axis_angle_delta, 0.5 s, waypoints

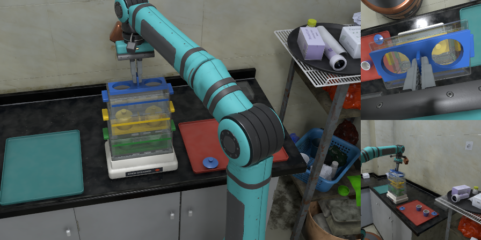R 457 396 1089, -18 -7 -98, -39 92 0, 5. Base. Camera -653 77 1893, 75 12 -65, 18 -98 2

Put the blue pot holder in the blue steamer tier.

position: -0.2 -0.1 -2.3; rotation: 0.39 -0.92 0.00 9.4; gripper: 0.0
base: 0.0 0.0 0.0
